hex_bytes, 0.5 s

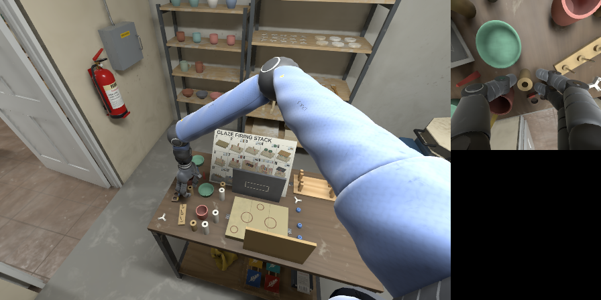R -181 855 618, 1 100 -1, -58 0 -82, 35, tips 0 -29 176, 15 28 178, -15 28 178. Base. Camera 907, 0 69 73, 100 0 0

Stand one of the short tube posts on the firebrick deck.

8117FB7CD800800800CBE8008377FF8007CF7FF8007CF7FF800800800
